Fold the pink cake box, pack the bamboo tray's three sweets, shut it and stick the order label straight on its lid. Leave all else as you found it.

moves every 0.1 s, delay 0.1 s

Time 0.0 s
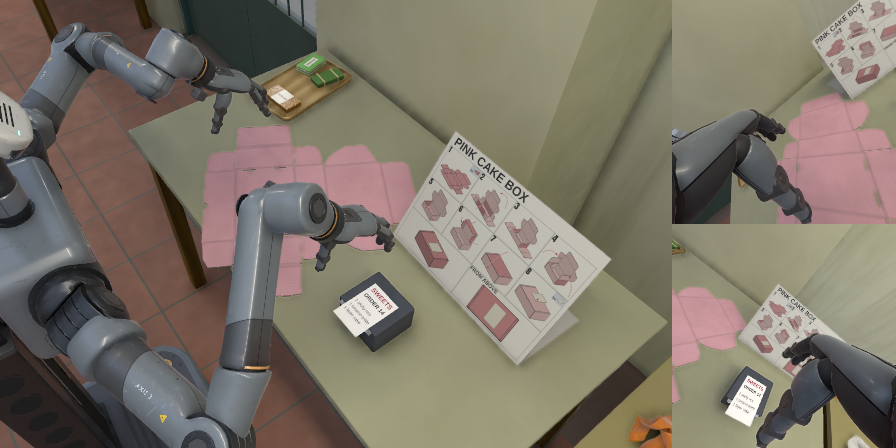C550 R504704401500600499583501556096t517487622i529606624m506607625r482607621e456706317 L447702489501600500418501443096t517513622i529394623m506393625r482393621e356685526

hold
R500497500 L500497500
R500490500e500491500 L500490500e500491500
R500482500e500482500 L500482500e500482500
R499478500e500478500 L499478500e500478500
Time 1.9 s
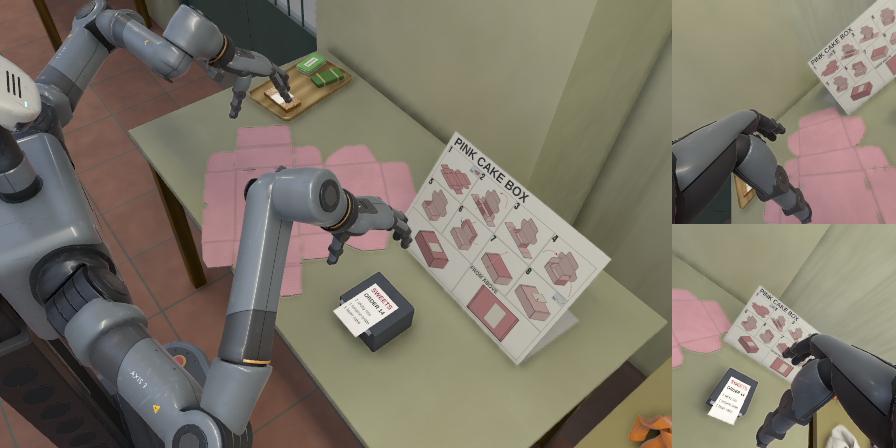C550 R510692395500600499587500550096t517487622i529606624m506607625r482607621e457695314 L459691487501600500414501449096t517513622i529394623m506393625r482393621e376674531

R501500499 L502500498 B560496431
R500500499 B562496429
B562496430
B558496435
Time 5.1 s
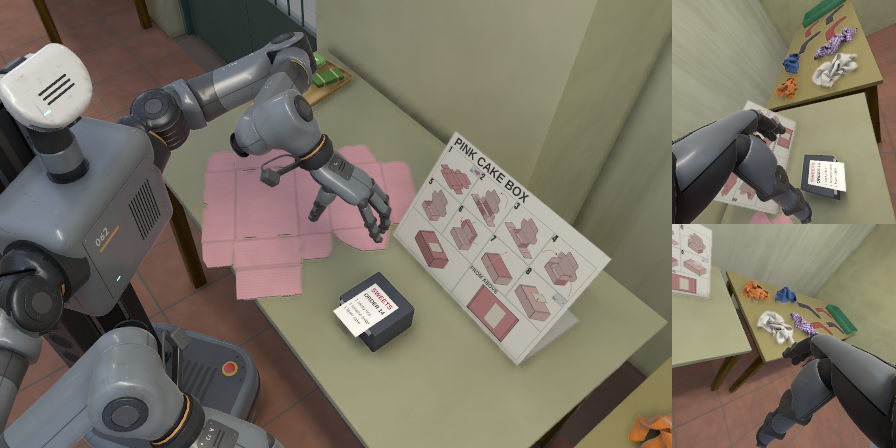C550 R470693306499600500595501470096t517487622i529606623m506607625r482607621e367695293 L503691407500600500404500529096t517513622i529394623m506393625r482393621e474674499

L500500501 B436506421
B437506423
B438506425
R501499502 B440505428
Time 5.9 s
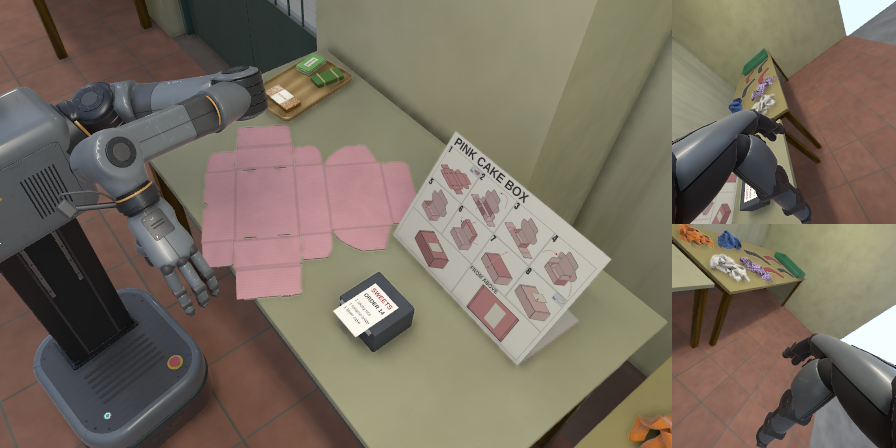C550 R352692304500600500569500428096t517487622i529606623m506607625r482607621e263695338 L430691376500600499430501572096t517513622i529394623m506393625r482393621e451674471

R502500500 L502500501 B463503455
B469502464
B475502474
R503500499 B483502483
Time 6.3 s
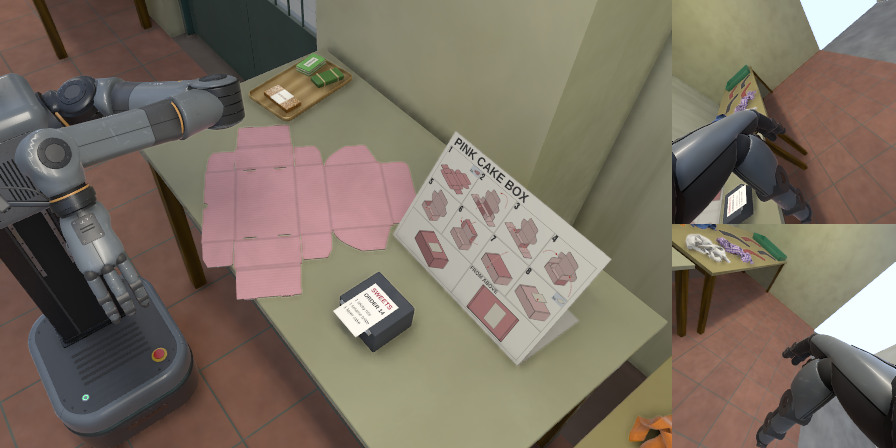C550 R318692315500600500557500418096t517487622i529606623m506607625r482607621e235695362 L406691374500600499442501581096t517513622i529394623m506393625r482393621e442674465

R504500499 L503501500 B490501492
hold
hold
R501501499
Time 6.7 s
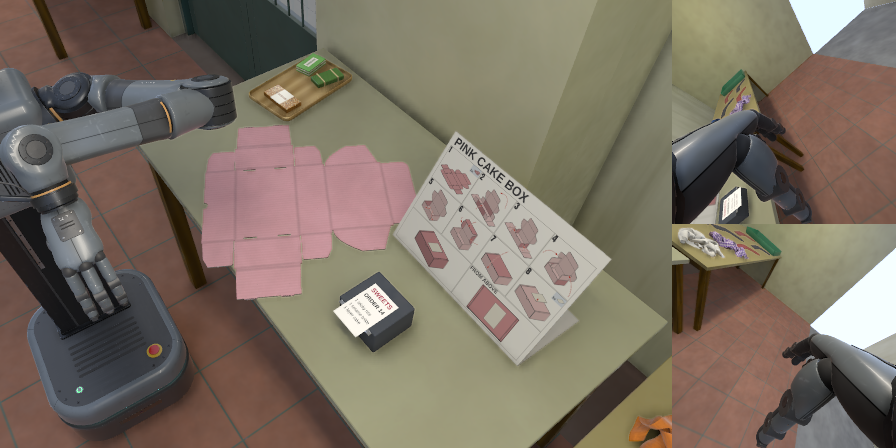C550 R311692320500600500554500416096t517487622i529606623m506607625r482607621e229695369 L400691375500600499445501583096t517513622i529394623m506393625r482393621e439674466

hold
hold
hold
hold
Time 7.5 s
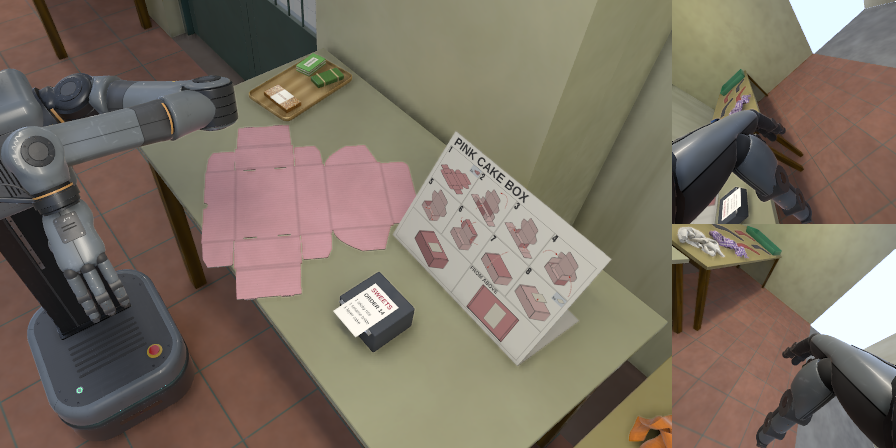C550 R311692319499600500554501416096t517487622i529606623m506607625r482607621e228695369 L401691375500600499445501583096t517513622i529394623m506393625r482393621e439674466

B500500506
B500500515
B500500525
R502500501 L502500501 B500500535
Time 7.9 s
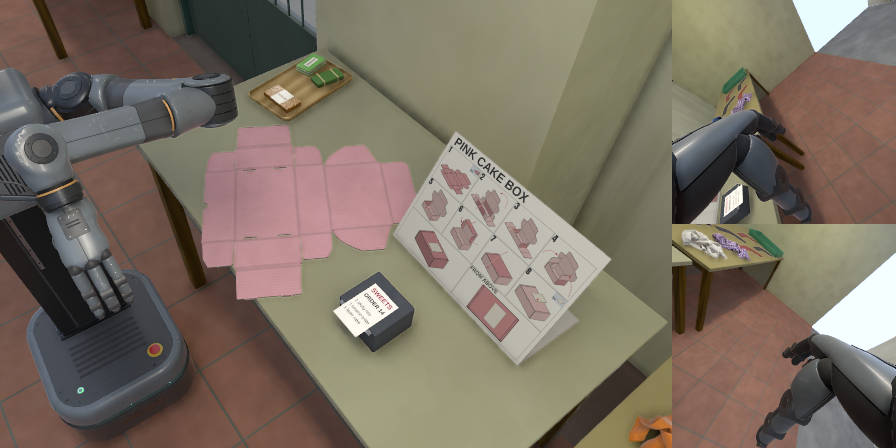C550 R315692319500600500557501418096t517487622i529606623m506607625r482607621e230695367 L403691377500600499443501582096t517513622i529394623m506393625r482393621e439674468

B499500542
B499500549
B499500556
R501499500 L500500501 B499500563
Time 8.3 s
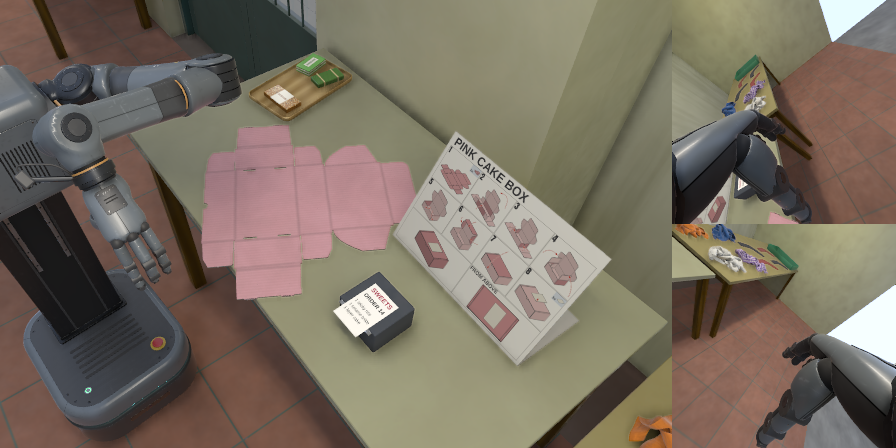C550 R332693321499600500565501424096t517487622i529606623m506607625r482607621e243695358 L413691388500600499434501575096t517513622i529394623m506393625r482393621e438674483

B499500568
B499500572
B499500576
L500499501 B498500579
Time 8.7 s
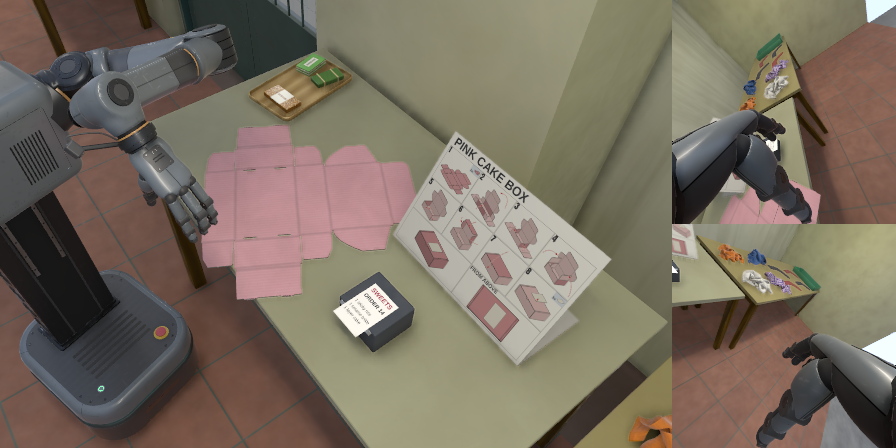C550 R367692329499600500581501441096t517487622i529606623m506607625r482607621e268695347 L429691414500600499418501558096t517513622i529394623m506393625r482393621e433674509

B498500581
B499500582
R500500501 B499500582
B498500580
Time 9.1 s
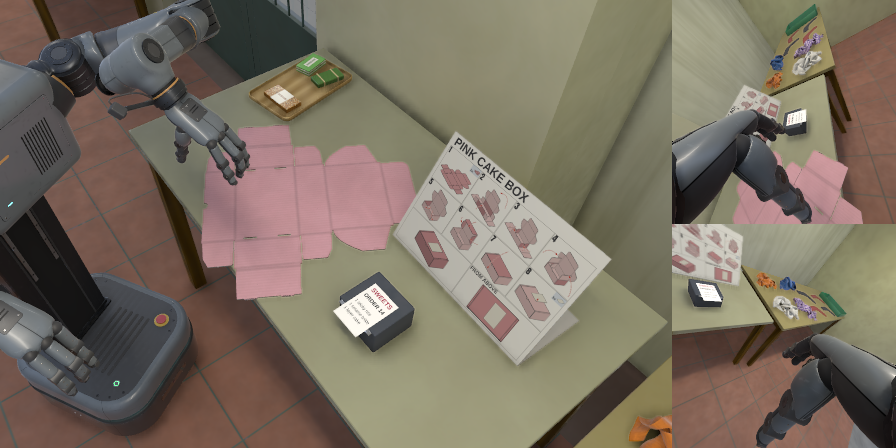C550 R399692348499600500593501463096t517487622i529606623m506607625r482607621e299694340 L439691445500600499407501536096t517513622i529394623m506393625r482393621e420674538

B498500578
B499500575
R499499500 B499500570
B498501564
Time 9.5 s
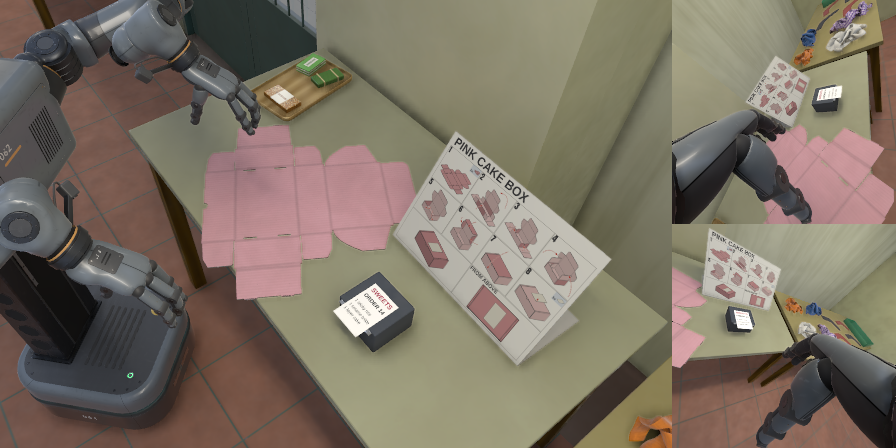C550 R425692372499600500599501486096t517487622i529606623m506607625r482607621e330695341 L442691476501600499401501513096t517513622i529394623m506393625r482393621e401674562

B498501557
B499501551
R499500499 L499500499 B499501544
R500500499 B499501535
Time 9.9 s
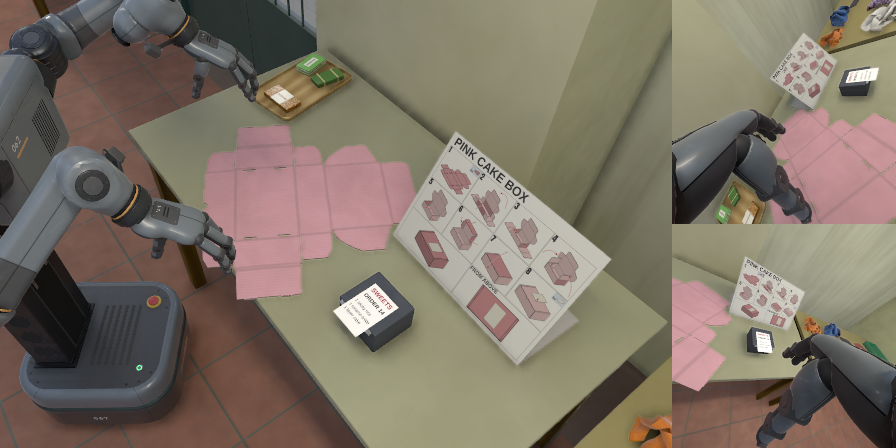C550 R440692393499600500600501503096t517487622i529606623m506607625r482607621e353694347 L439691498501600500400501496096t517513622i529394623m506393625r482393621e383674576

L500500499 B499501526
R499500499 B500501517
R498500498 L500499498 B500501509
hold
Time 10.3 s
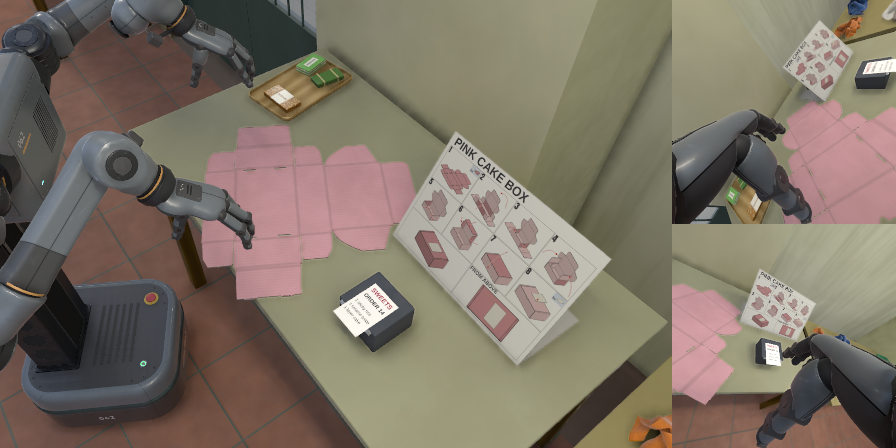C550 R445692402499600499599501510096t517487622i529606623m506607625r482607621e363695351 L436691507501600500401501489096t517513622i529394623m506393625r482393621e373674582

hold
hold
R500500500
hold
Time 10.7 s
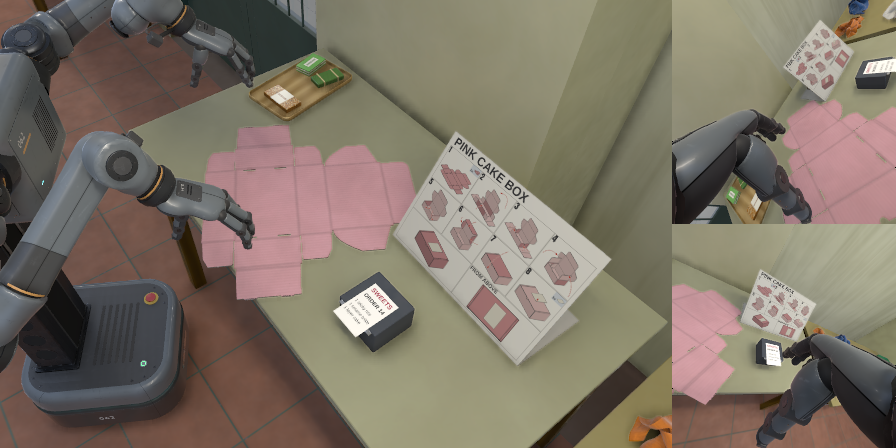C550 R445692402499600500599501510096t517487622i529606623m506607625r482607621e363695351 L436691507501600500401501489096t517513622i529394623m506393625r482393621e373674582

hold
B500500500
Lm500508500r500502501
Lm500530495r502525501
Li500501500m500552475r505554485
Lm500551455r504558459
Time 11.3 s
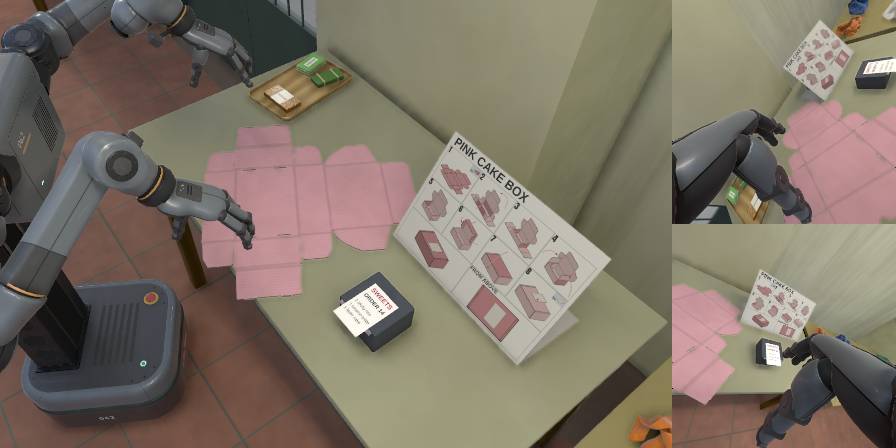C550 R445692402499600500599501510096t517487622i529606623m506607625r482607621e363695351 L436691507501600500401501489092t517513622i529394624m506415622r484410623e373674582

Lm500529458r502537448
hold
hold
Lm500501498r500500495
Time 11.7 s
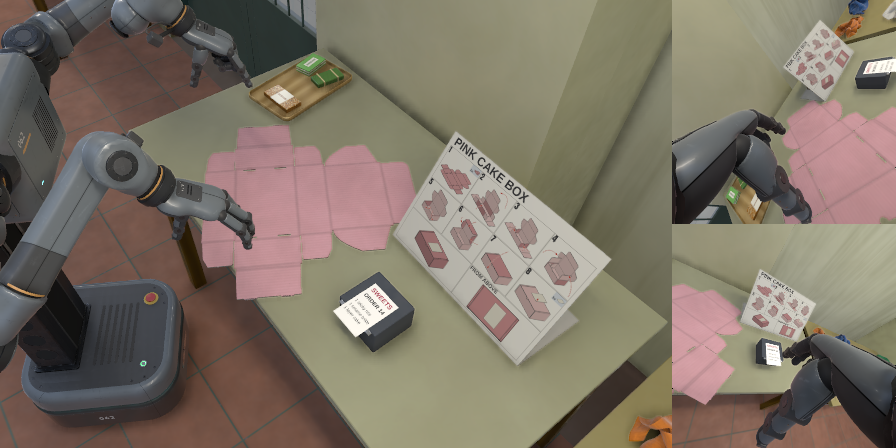C550 R445692402499600500599501510096t517487622i529606623m506607625r482607621e363695351 L436691507501600500401501489071t517513622i529395624m506456576r487459570e373674582

R501501503500498500500t500503501i500497501m500497500r500497500 L498502499500502500500t500497501i499508502
R504504515500492500500t500505502m500498500r500496500 L493512494500508499500t500492502i499514502
R507510527500485500500t500518504i499491503m500495501 L487523489500514498500t500488501i499515498
R508520532500482500500t500502501i500497501m500499500 L486534489500516498500t500490501i499511495
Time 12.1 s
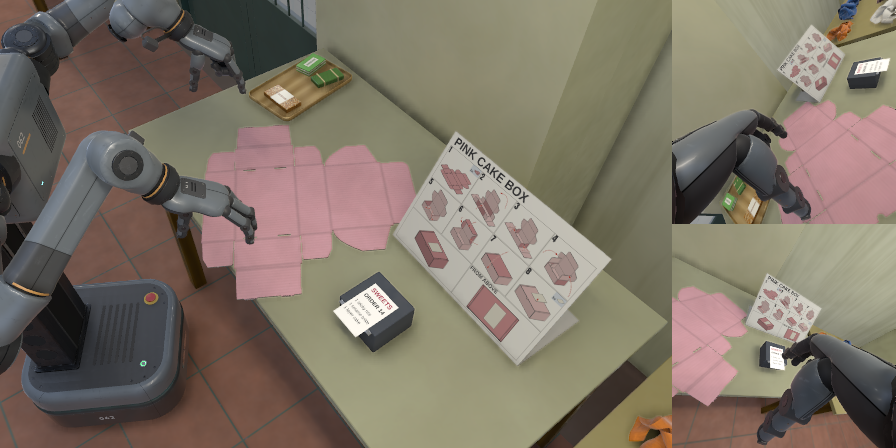C550 R446693404499600500599501515096t517490623i529604624m506605625r482604621e365695351 L435693506501600500400501494064t517510623i528403625m506456575r487459567e372675583

R508530532500482500500t500496499i500501500m500499500 L486543489500516498500t500490497i500510488
R508534532500483500500 L486547489500515498500t500489492i499510487
R508533530501484500500 L487544489499514498500t500488485i500503493
R506527524501486500500 L489537491499512498500t500490487i500503495e491524506
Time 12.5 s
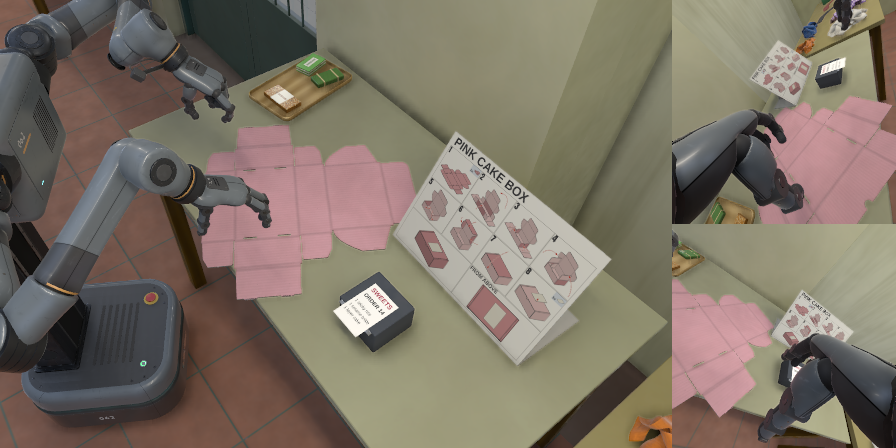C550 R450705419499600499591502541094t517492623i529601625m506603625r482603621e371701355 L429711501505600500402505518039t517494621i527420614m506456575r487459567e367684588

R505521520500488500500 L491531493500509498500t500495501i500506498m500500499r500500499e498551498
R504519518500490499500 L491527493499508499500t500501501i500502498m500499500r500501500e499583487
R505522520500489499500 L491531494499508499500t500496497i500503498m500500499r500500499e489603473
R506527525501486500500 L489538495499508498500t501488493i500508497m500500497r500500497e474601464
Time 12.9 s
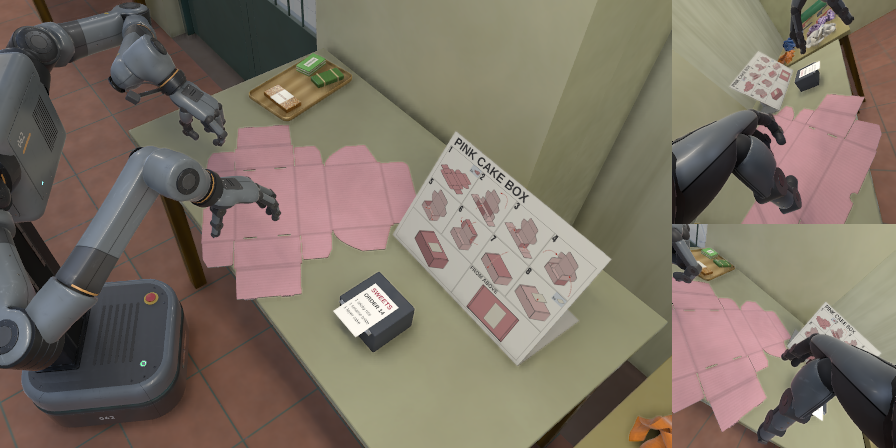C550 R452717429499600499580501560096t517490623i529601625m506603625r482603621e374706358 L424727497507600498407508535029t517486613i527425609m506456574r487460567e365707587

R506529529501484500500 L487543494499508498500t500500496i500498500m500500501r500500501e461581466
R506531532500483500500 L485546494500509498500t500504499r500500501e456554478
R506531533500483500500 L484547495500509497500m500500502e456529494
R507531534500483500500 L485547497499509497500
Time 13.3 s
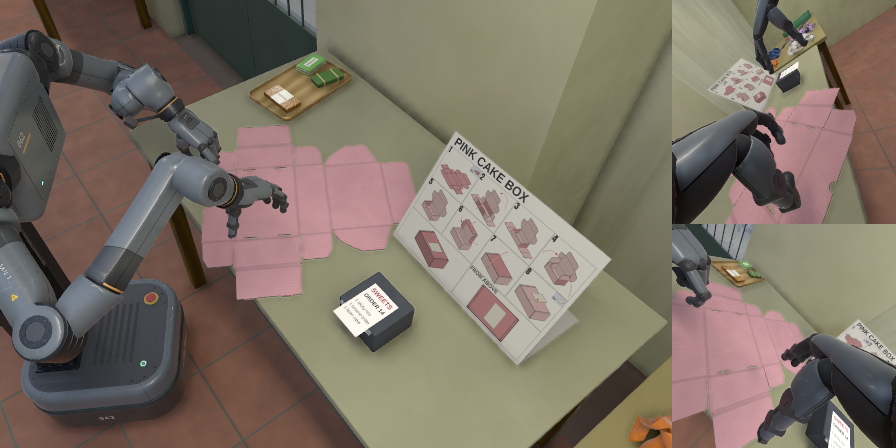C550 R455730443499600499563502578096t517490623i529601625m506603625r482603621e380713364 L419746494510599496412511547027t517483608i527424608m506456575r487460566e350742574

R507530534500482500500 L488548498498507498500
R507530535500482500500 L493549499499505499500
R507529535501483499500 L497540500
R508529535501483499500 L499520500499501500500
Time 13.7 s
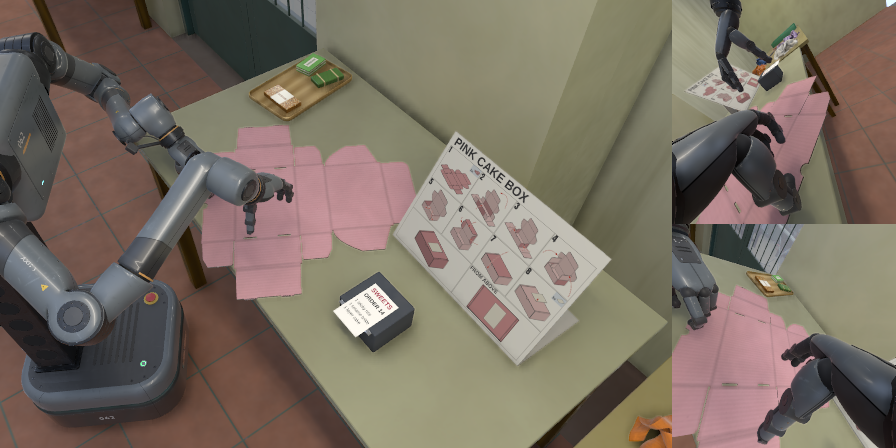C550 R458744458499600498539502592096t517490623i529601625m506603625r482603621e388719375 L414767494512599494418513555029t517485608i527423609m506456575r487460566e334746576

R508529535500482500500
R507530534500482500500 L500500500500500500500
R506532530500483499500
R505536523500485499500
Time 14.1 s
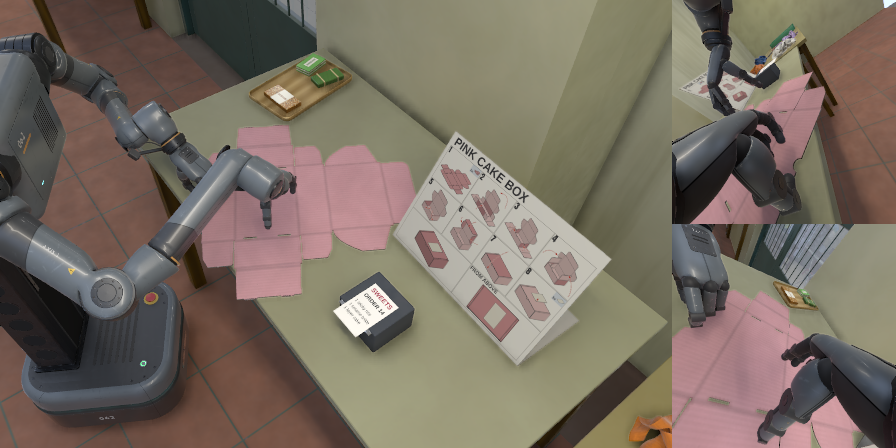C550 R461757473499600498513502599096t517490623i529601625m506603625r482603621e396722389 L414770493512599493418514555029t517485608i527423609m506456575r487460566e331747576

R503537514501488500500 L500499500
R501534506501494500500
R500524501
R500511499
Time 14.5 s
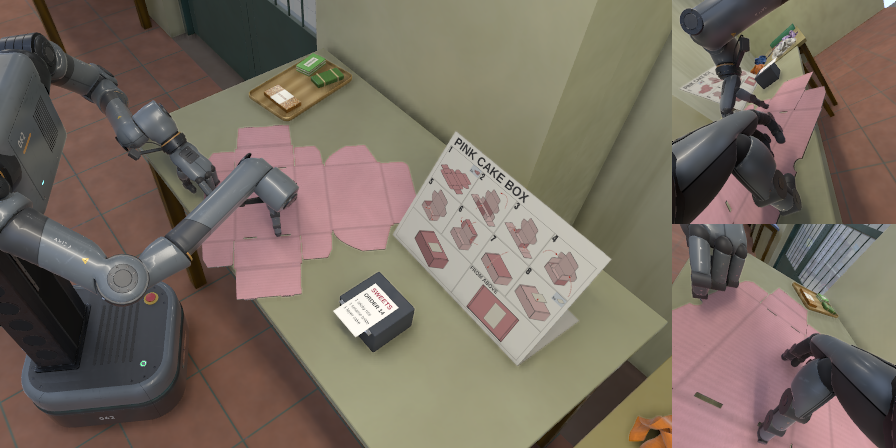C550 R463772478499600499498501600096t517490623i529601625m506603625r482603621e398725399 L414770494512599493418514555029t517485608i527423609m506456575r487460566e331746576

hold
hold
R499500500
R499502500
R500505500
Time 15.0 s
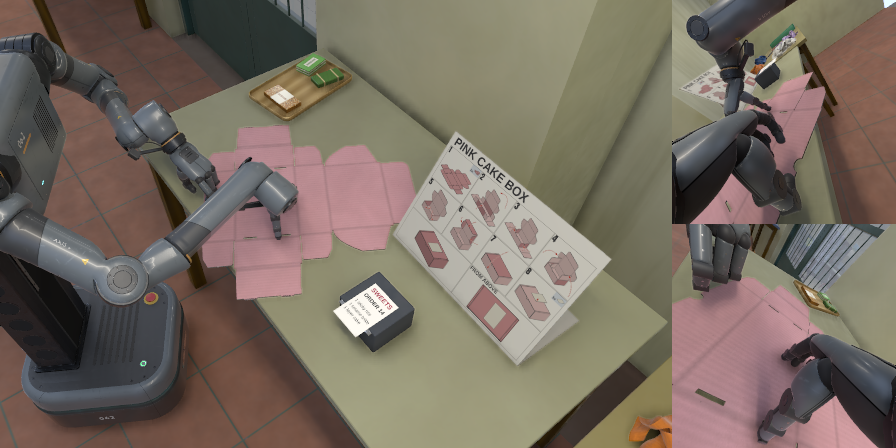C550 R462774478499600499499501600096t517490623i529601625m506603625r482603621e397727399 L414770493512599493418514555029t517485608i527423609m506456575r487460566e331746576

R500508500
R500510499
R500512499
R500514499
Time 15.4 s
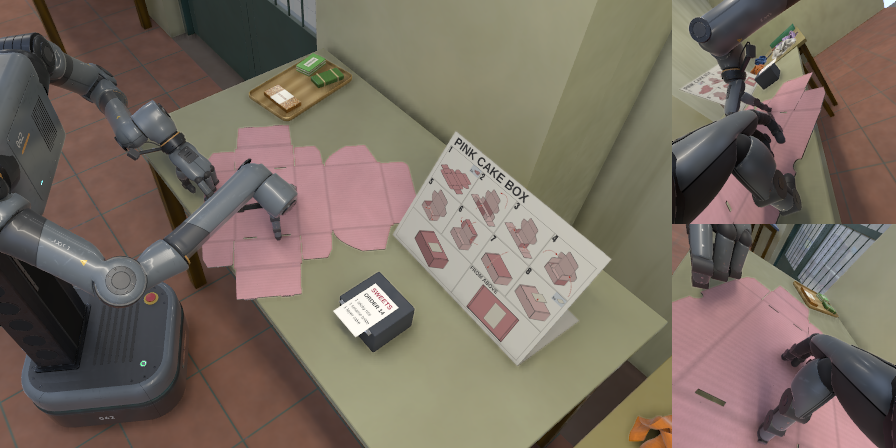C550 R462774479500600501499499600095t517490623i529601625m506603624r482603621e397727399 L414769493512599493418514555029t517485608i527423609m506456575r487460566e331746576

R500515499
Rt500501500
Ri500502499
Rt500502501
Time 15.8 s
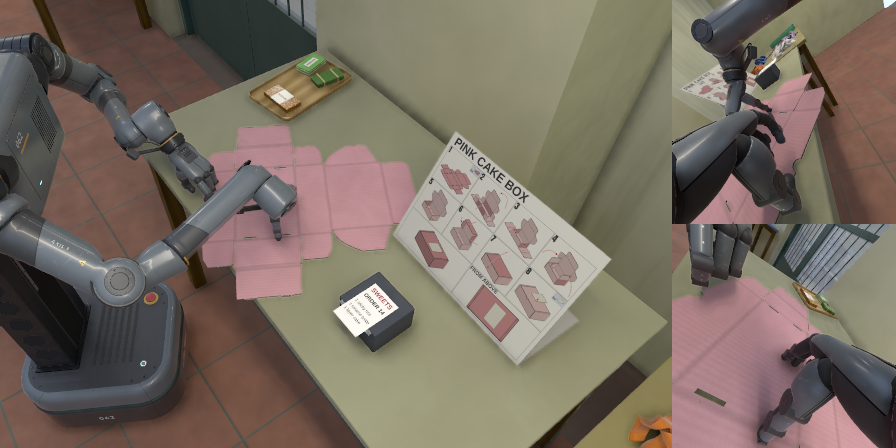C550 R462775479501600502498498600096t517489623i529601625m506602624r482603621e397728399 L414769493512599493418514555029t517485608i527423609m506456575r487460566e331746576

Rm500501502 L502502501
R500516499t500503501i500504499m500502502 L503507501
R500518498 L503514500
R500519498t501504501 L504517500501500501500
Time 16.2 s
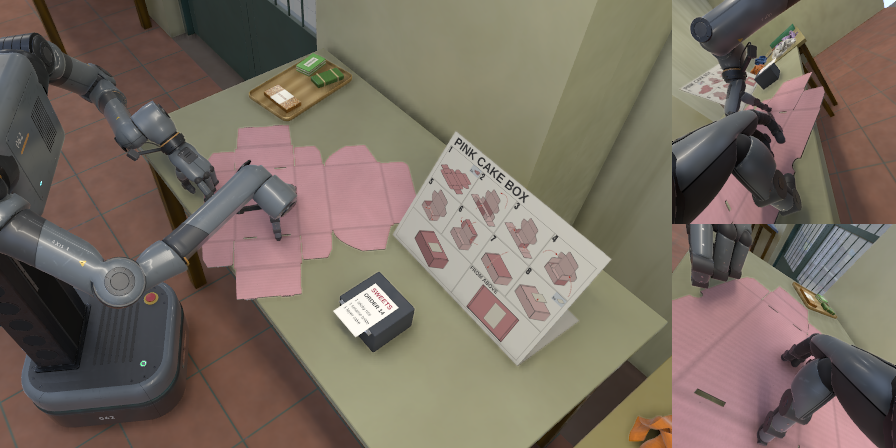C550 R462775479501600502498498600096t517489623i528601625m506602624r482603621e397728399 L414771493512599493418514555029t517485608i527423609m506456575r487460566e331747576

R500520499 L504517501
R501521499i500499500m500503502 L504512501500500501500
hold
Rt501506502
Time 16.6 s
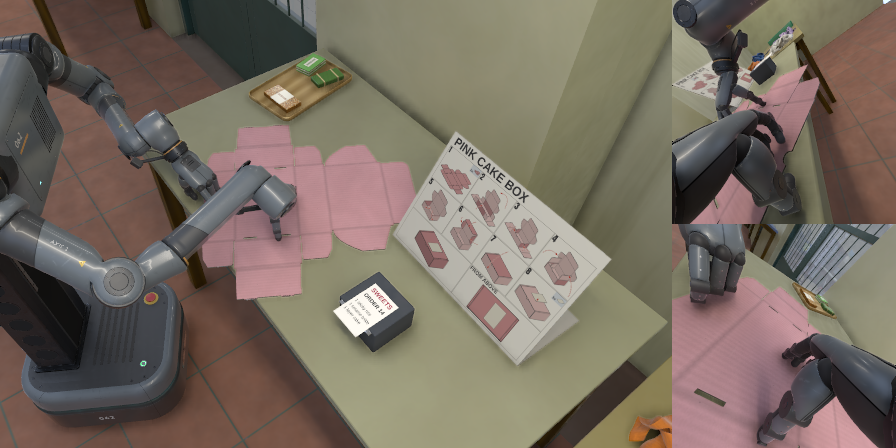C550 R462775479502600502498498600096t517488622i529603624m506602624r482603621e397728399 L414777493512599494418513556029t517485608i527423609m506456575r487460566e330748575

Rm500504503
Ri500503499
R500522498t500504501i500501500m500501501
Rt500507502i500499500m500499500 L504502501
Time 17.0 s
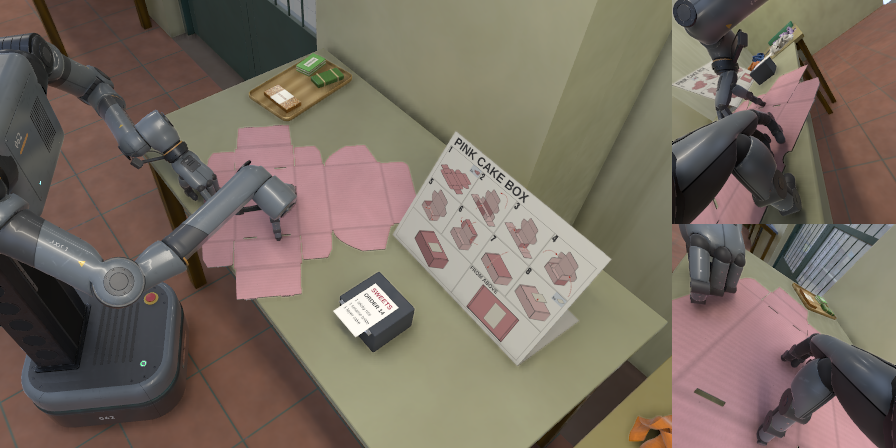C550 R462775479502600503498497600095t517489623i528599626m506602625r482603621e397728399 L414777493512599494418513556029t517485608i527423609m506456575r487460566e330748575

Rt500508502i500498500 L506503502
Rt500511503i500496501m500498501 L506503502
Rt500509503i500498501m500499502
Rt500507502i500499501m500500502
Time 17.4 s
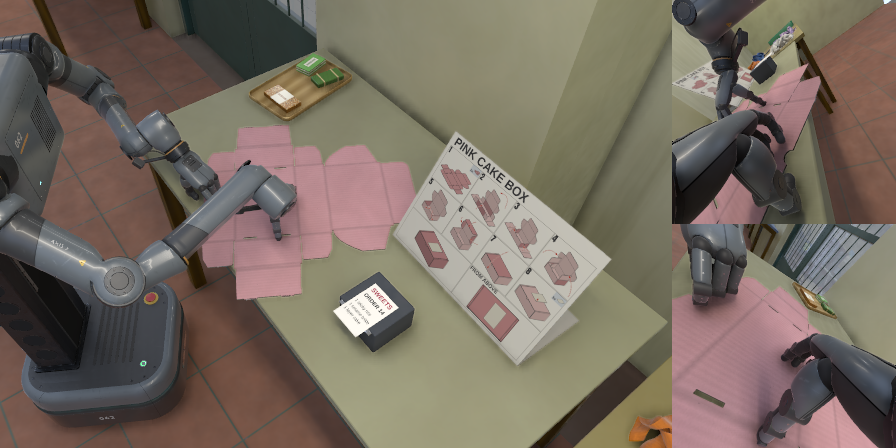C550 R462775479502600502498498600095t517489622i528599625m506601623r482603621e397728399 L415777494512599494418513555029t517485608i527423609m506456575r487460566e330748575

Rt500505502i500501500
Rt500504502
Rt500503501i500502499m500501501
L504503500
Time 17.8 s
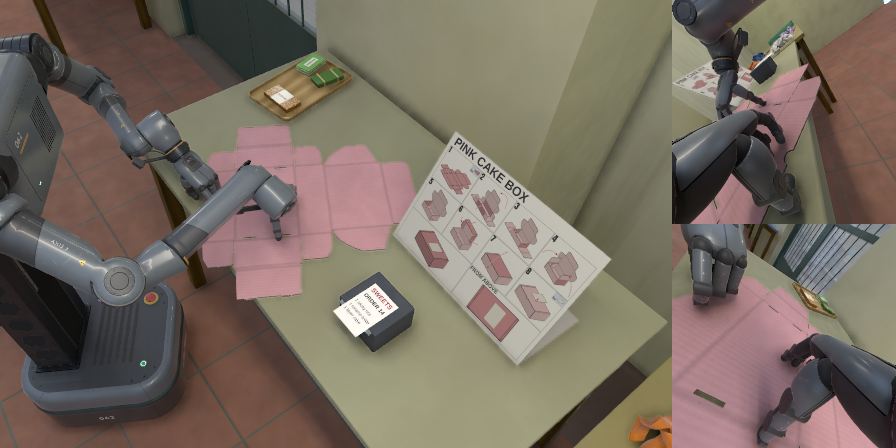C550 R462775479501600502498498600096t517488622i528600626m506601623r482603621e397728399 L415777494512599494418513555029t517485608i527423609m506456575r487460566e330748575

hold
Rt500503501i500502500m500501502 L504504501
R500522498 L507504501
L511503501
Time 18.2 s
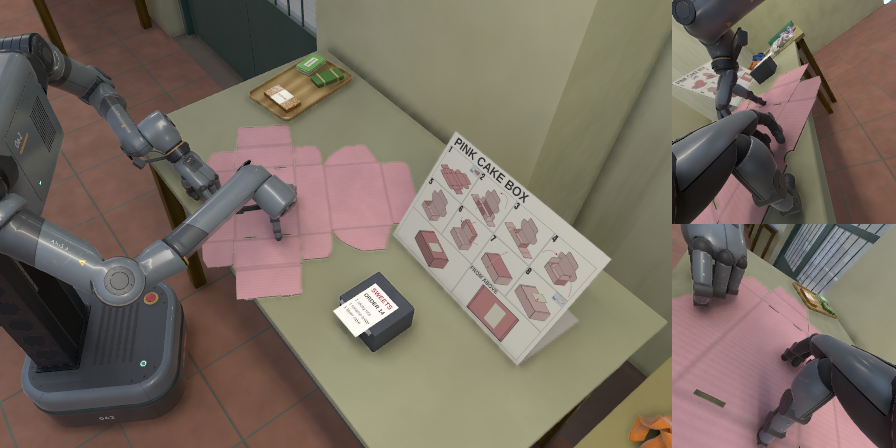C550 R462775479502600502499498600096t516488622i528601625m506602623r482603621e397728399 L415777494512599494418513555029t518485608i527423609m506456575r487460566e330748575

Rt500502501 L513503502
L514503502
L511503502t499499500
Rt501504501i500501500
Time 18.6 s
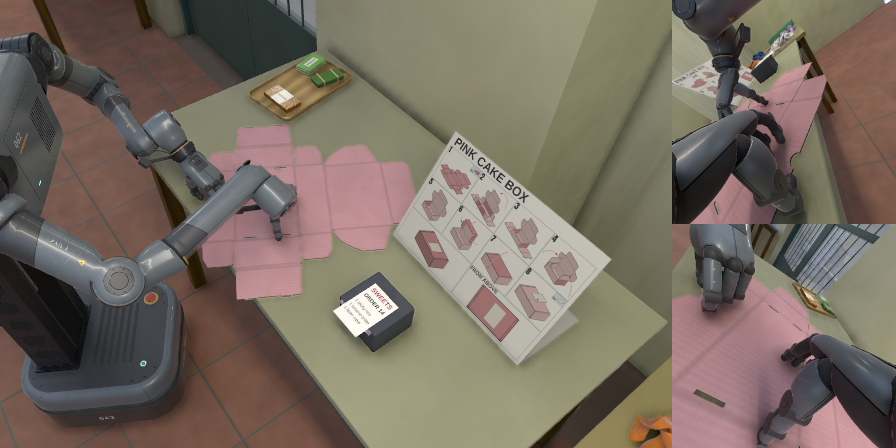C550 R462775479502600502499498600096t516488622i528600625m506601623r482603621e397728399 L418777494511599494418513555030t519486608i527423609m506456575r487460566e333747575

R501523498t501508502i500499500m500500502 Lt496497499
Rt501509503
Rt501508502 Lt495496499
Rt501506502i500502500m500501502 L505503501500500501500
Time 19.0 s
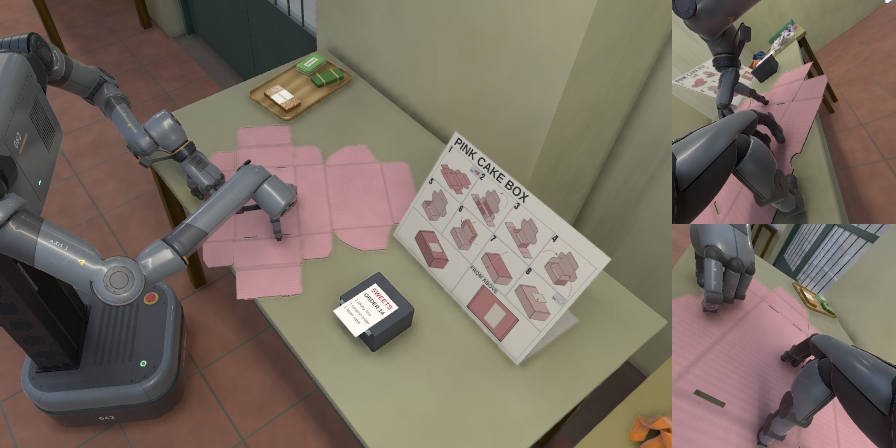C550 R463775479502600502499498600096t516488622i528599626m506601623r482603621e397728400 L419777494511599494418513555030t520486608i527423609m506456575r487460566e333747575

R500523497 L507503501500500500500t495496499
Rt500505502i500502500 L509497501t495496498
Rt500506502 L510489502
Rm500500502 L512482502t495495498
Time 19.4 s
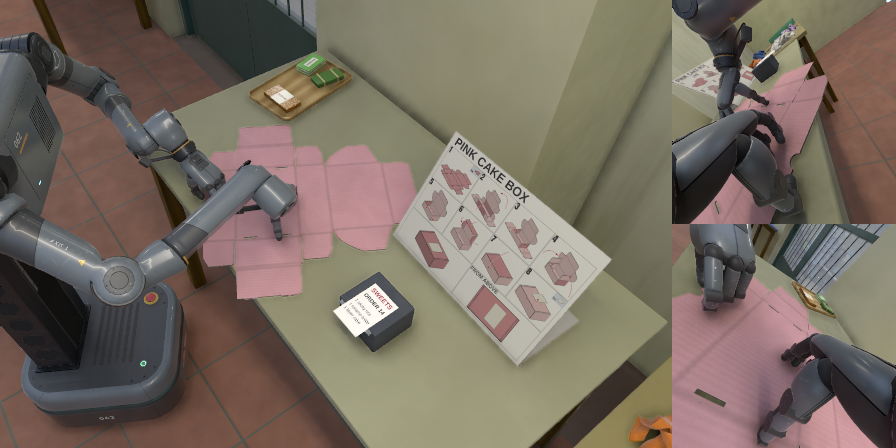C550 R463775479502600502499498600096t516489622i528601625m506602623r482603621e397728400 L419776494511599494417512555030t518486609i527423609m506456575r487460566e334748574

L514479501
Rt501504502 L517479502500501499500t495494497
L518481502499501498500
R498524497t501503501i500502499 L520483503497501495500t495493497
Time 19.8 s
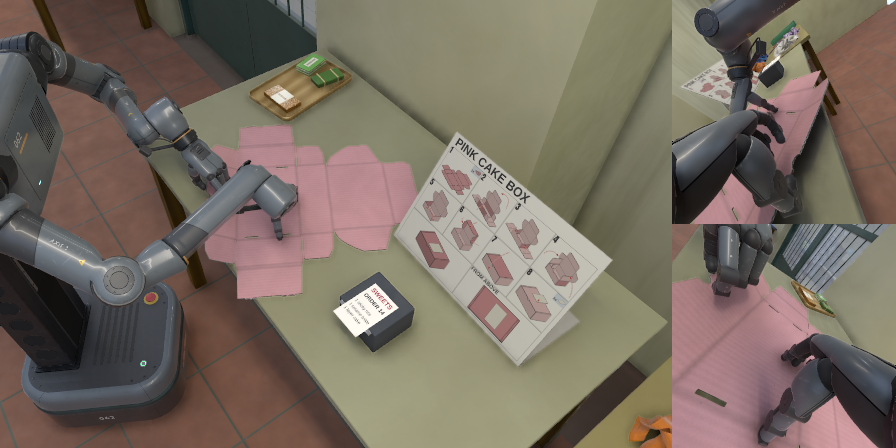C550 R463775479502600502500498600096t516489622i528600625m506603623r482603621e397728400 L422767495512599494417513555030t518486609i527423609m506456575r487460566e338746575

L521485503494501491500
Rm500500501 L521488503492500489500
R498524497t501503501 L521490503492500490500t501501500
L512494503495500493500t503504502
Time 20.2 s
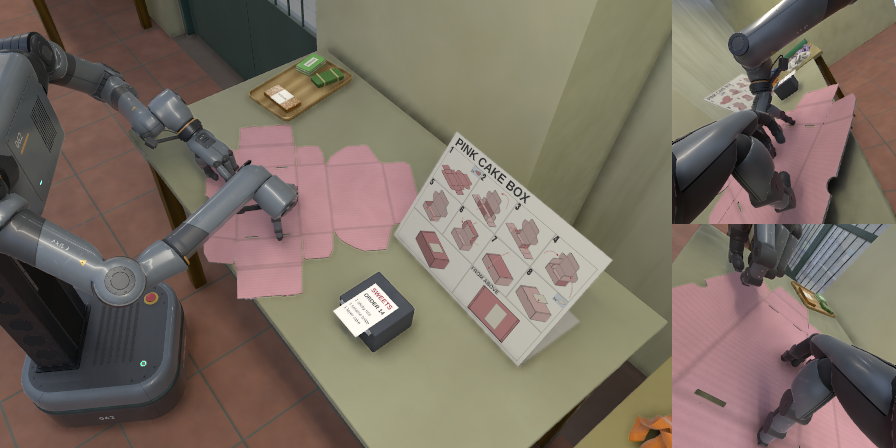C550 R463775479502600502499498600096t516488622i528599626m506602623r482603621e397728399 L428760495523596486420526554024t513480606i527423609m506456575r487460566e338745576

Rt501506502i500501500m500500502 L498503500499501498500t504504502
Rt501508502i501500500m500499502 L489510498501500502500
Rt501509502 L487512498502500503500
Rt501507502m500499502 L487514498503500504500
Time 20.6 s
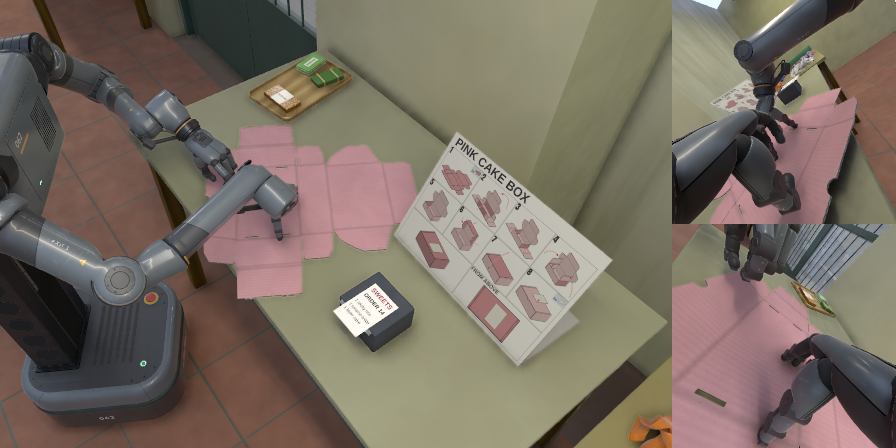C550 R463775479502600502499498600096t516489622i529601625m506603623r482603621e397728400 L427760495527595484421532553028t517484608i527423609m506456575r487460566e334746576

L488514498503500505500
Rt501506502m500499502 L492512499502500505500
Rt501505502i500501500 L498507500
Rt501506502i500499500
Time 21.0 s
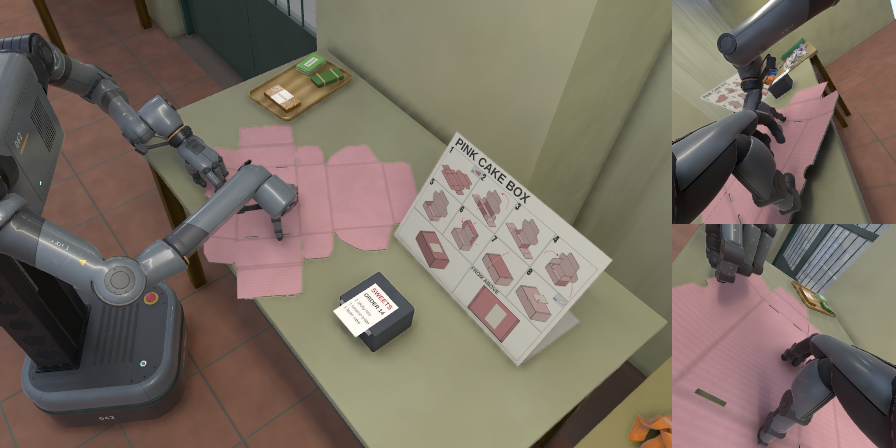C550 R463775479502600502499498600096t516489622i529601625m506603623r482603621e397728400 L421765494522597487420525554028t517484608i527423609m506456575r487460566e331747576

Rt501507502
Rt501505502
Ri500502500m500500502
Rt501504502
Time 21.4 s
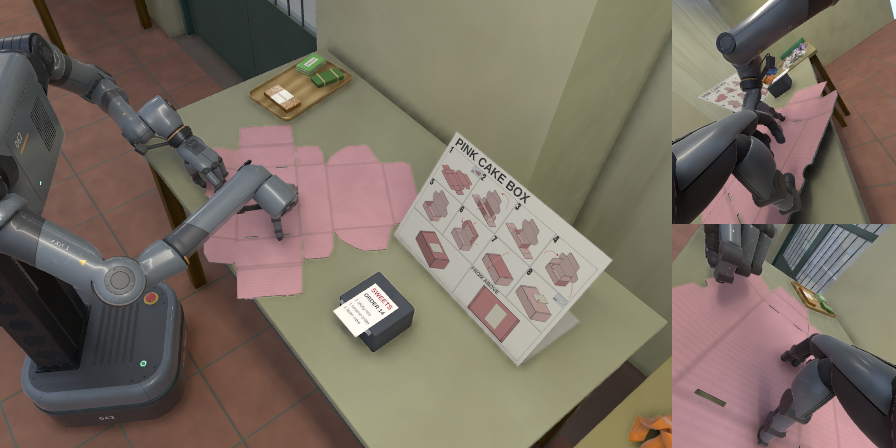C550 R463775479502600502499498600096t516489622i528599626m506602623r482603621e397728400 L421765494521597487420525554028t517484608i527423609m506456575r487460566e331747576

Rt501504501
hold
Rt501503501i500501500
hold
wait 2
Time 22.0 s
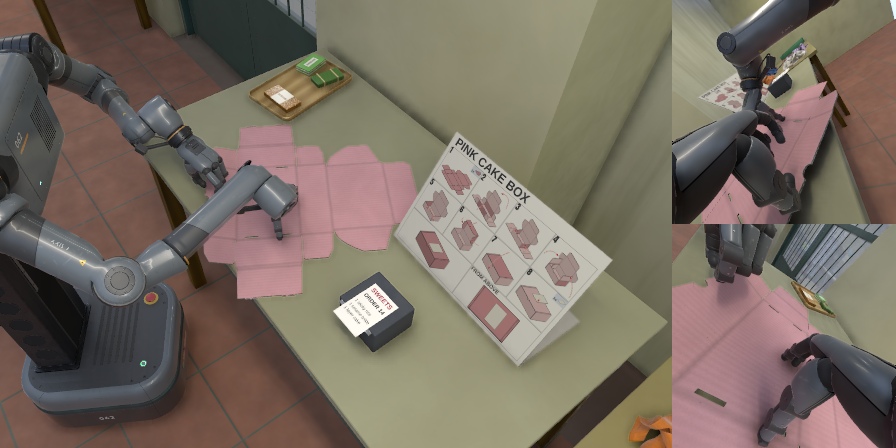C550 R463775479502600502499498600096t516489622i529601625m506602623r482603621e397728399 L421765494522597487420525554028t517484608i527423609m506456575r487460566e331747576

hold
L503503500
hold
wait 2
L498508501497502496500t500503501i500498502
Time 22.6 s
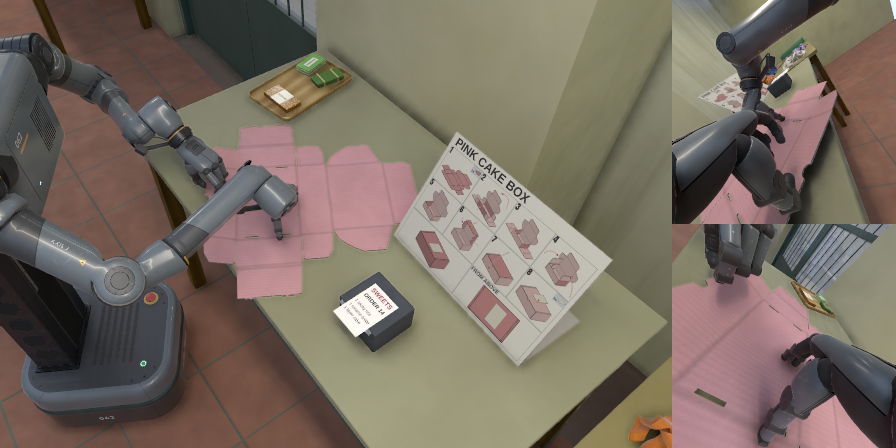C550 R463775479502600502499498600096t516489622i529601625m506602623r482603621e397728399 L421765494522597487420525554028t517484608i527423609m506456575r487460566e331747576

L493513502493504491500
L491516503491504489500t500502501
L492516503491504489500
L497514503491503489500
